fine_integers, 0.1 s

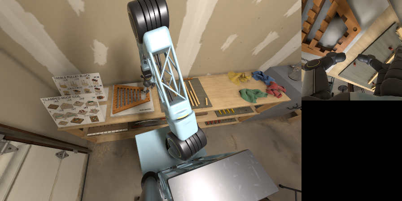R 642 9 112, 3 -11 -99, 50 -86 11, 30, tips 0 -28 158, 30 124 157, 0 25 160, -30 120 162. Base. Head -16 57. Camera 7 184 929, 52 -15 -84, -27 -96 0
64168,890,11203,29249,7784,14,3019,0,-2813,15804,3034,12399,15746,0,2536,16019,-3034,11958,16150,0,0,0,-2779,10007

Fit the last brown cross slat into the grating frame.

64293,-3779,11254,28186,11172,89,2976,0,-2756,15817,3034,12374,15749,0,2489,16011,-3034,12266,15844,-2,0,-1,-2775,10007
